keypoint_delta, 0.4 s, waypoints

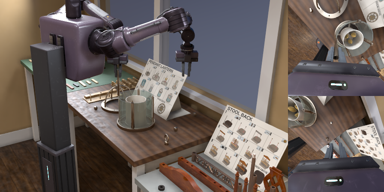R 219 622 1813, 0 100 0, 100 0 1, 18. L -147 689 1986, 0 100 1, 99 0 -16, 13. Base. Camera 990, 0 38 92, 100 0 0

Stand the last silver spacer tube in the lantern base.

R500500500501500500501500500 L500600500488500501513500497 B500500500
